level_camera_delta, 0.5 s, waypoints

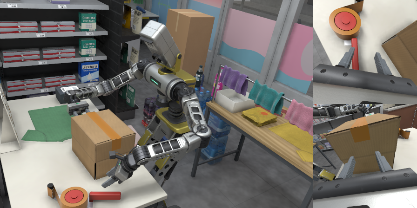R -286 818 1322, 61 18 -77, -78 0 -62, 56. L -106 855 917, -62 77 12, 14 -4 99, 56. Base. Camera 956, 5 46 89, 99 -12 0

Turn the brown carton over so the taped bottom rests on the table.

R500500500 L534452568515557532500 B500500500
